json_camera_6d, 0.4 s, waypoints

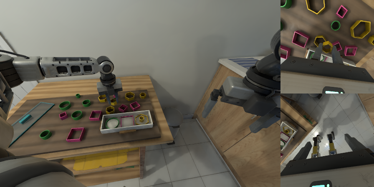R 253 76 296, 0 75 66, 92 26 -30, 110. L -147 40 565, 0 75 66, 94 -21 25, 30. Base. Camera 1291, 0 -75 -66
{"right": {"position": [0.253, 0.076, 0.296], "rotation": [0.400, -0.602, 0.691, 0.917, 0.262, -0.302], "gripper": 0.110}, "left": {"position": [-0.147, 0.040, 0.565], "rotation": [-0.329, -0.624, 0.709, 0.944, -0.214, 0.250], "gripper": 0.030}, "base": [0.000, 0.000, 0.000]}

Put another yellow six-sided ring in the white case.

{"right": {"position": [0.253, 0.076, 0.296], "rotation": [0.400, -0.602, 0.692, 0.917, 0.262, -0.301], "gripper": 0.110}, "left": {"position": [-0.015, 0.084, 0.514], "rotation": [-0.162, -0.648, 0.745, 0.987, -0.106, 0.122], "gripper": 0.025}, "base": [0.000, 0.000, 0.000]}
